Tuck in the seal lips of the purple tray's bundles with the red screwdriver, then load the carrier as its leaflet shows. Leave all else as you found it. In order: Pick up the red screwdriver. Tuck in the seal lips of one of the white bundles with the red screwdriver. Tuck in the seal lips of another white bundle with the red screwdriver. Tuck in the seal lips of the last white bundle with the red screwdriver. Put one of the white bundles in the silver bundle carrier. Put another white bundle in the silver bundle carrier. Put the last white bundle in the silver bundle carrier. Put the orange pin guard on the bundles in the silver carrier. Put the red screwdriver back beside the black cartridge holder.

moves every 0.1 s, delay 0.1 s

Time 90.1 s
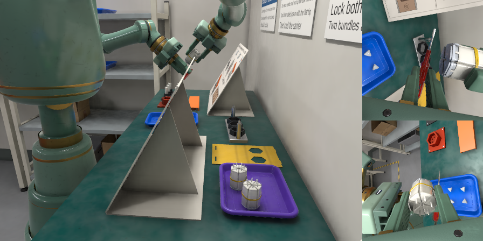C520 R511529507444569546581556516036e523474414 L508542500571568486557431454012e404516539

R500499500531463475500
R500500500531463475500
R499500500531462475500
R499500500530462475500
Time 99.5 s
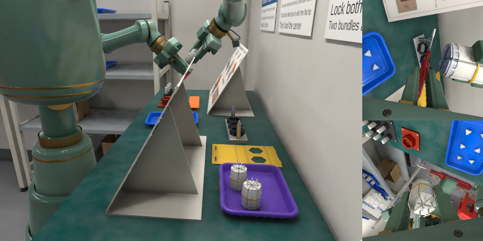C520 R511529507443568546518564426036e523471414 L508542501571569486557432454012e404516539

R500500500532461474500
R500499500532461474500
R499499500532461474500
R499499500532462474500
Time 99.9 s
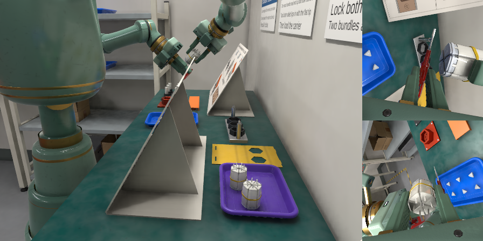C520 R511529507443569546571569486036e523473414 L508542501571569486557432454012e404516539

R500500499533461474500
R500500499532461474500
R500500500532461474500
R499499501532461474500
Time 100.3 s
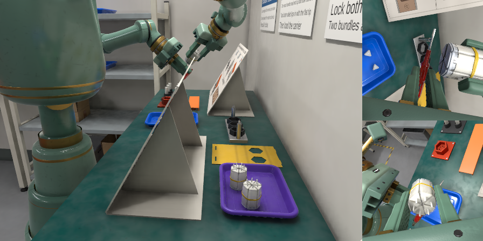C520 R511529507443569546578527556036e522475414 L508542501571569486557432454012e404516539

R499499500532461474500
R499499499533460474500
R500500499531462475500
R500500500528466477500
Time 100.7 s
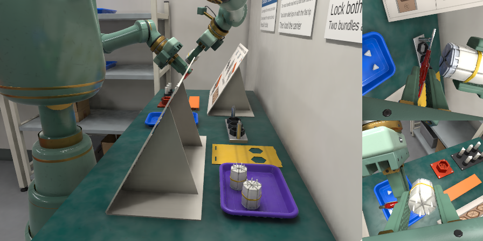C520 R511529507443568546533468589036e522477414 L508542501571569486557432454012e404516539

R500499500524471480500
R499499500517479486500
R499500500511487491500
R500500500505494496500
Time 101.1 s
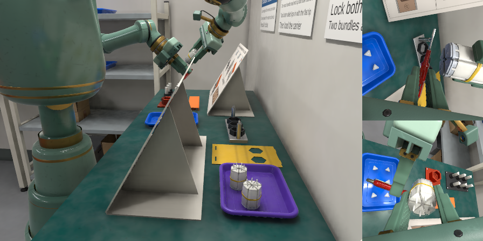C520 R511529507443568546489439578036e522477414 L508542501571569486557432454012e404516539

R500499499502498498500
hold
R500500500500500500500
R500500500
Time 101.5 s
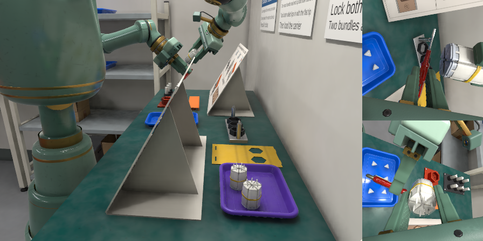C520 R511529507444569546484436576036e522477413 L508542501571569486557432454012e404516539

hold
R500499499
R503495497
R508489493 L500500501
R517484486498502500500 L499500506498497502500
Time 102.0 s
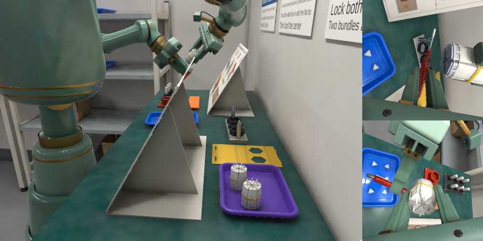C520 R511528506443569546484437576036e522477413 L508542501571569486557432454012e404516539

R524483480495505500500 L499501513497494505500
R526496477488512500500 L498502525495489511500e504497501
R525513477481520499500 L497503537492484516500
R525528477475527499500 L495505548489479520500
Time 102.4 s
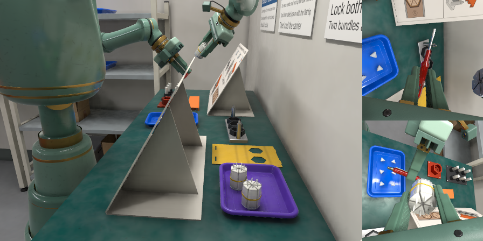C520 R520523499448573545492444582036e524472407 L507543507567574489566435463012e405516540

R526538475471532498500 L494506557488475523500
R527543474470536497500 L494505561489472525500
R528542474472538495500 L494504560492471525500
R528542473475540492500 L493503559495470524500
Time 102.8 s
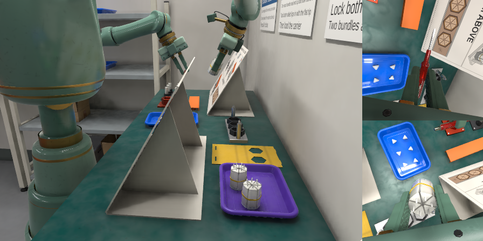C520 R531538488467589531532479593036e524470406 L505546529543590494590457500012e411509544

R527541473478540490500 L493503558497470523500
R524537475481538490500 L494502553498473520500
R521531478484533490500 L495501544499477517500
R515522484488524492500 L496500530500484512500
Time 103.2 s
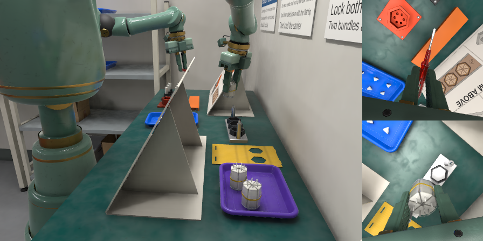C520 R543555477491599511577500564036e524472409 L503547553512599499590489541012e424498547

R509514490492515495500 L497500518501490507500
R503506495 L498500508501496503500
hold
R499499500500500500500
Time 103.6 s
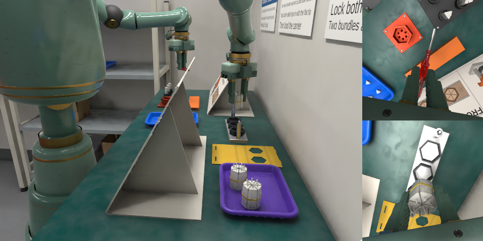C520 R548562472500600500590500543036e523474413 L502548563500600500583500556012e431491546

hold
R499500501
R500505502
R500512503
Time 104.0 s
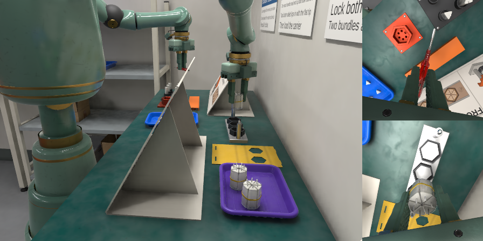C520 R547562472500600500590500543036e522474413 L502548563500600500583500556012e431491546

R500522503
R500529502
R499526501
R499518500
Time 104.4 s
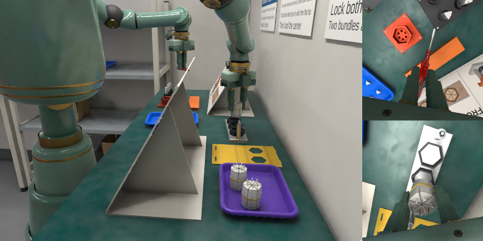C520 R548571473499600500590501543036e520480417 L502548563500600500583500556012e431491546

R500513500
R500510500
R500506499
hold
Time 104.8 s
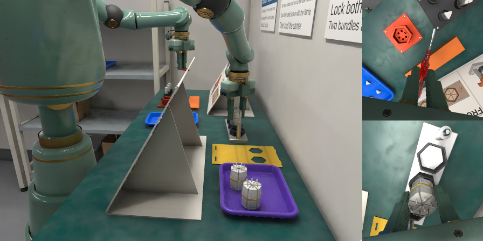C520 R548577473500600500590500543036e517484420 L502548563500600500583500556012e431491546

hold
hold
hold
R499502500
R499505500
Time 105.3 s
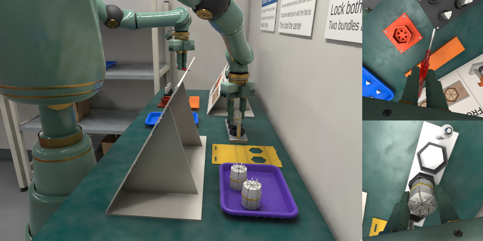C520 R548578473500600500590500543036e517485420 L502548563500600500583500556012e431491546

R499507500
R500506500
R500504500
R499501500500500500510
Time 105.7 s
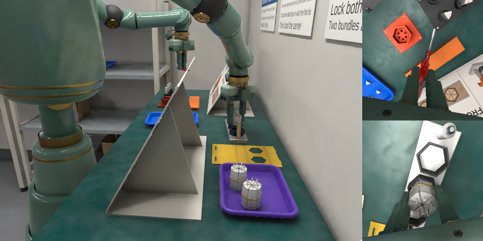C520 R548581473500600500590500543036e516486422 L502548563500600500583500556012e431491546

hold
hold
hold
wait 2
R500493500
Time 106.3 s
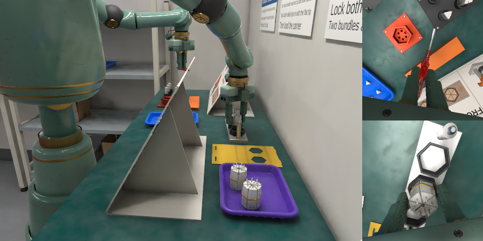C520 R547581473500600500590500543046e516487422 L502548563500600500583500556012e431491546

R500485499
R500474496
R499465491500500500504
R497466480
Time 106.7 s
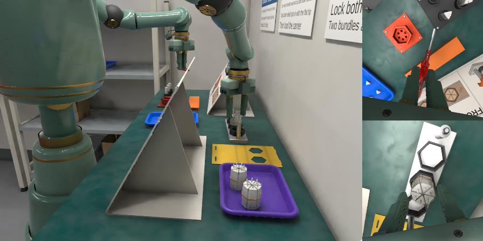C520 R548573473500600500590500543046e518483418 L502548563500600500583500556012e431491546

R496472468
R495484453500501501500
R493493443
R493498438500501500500
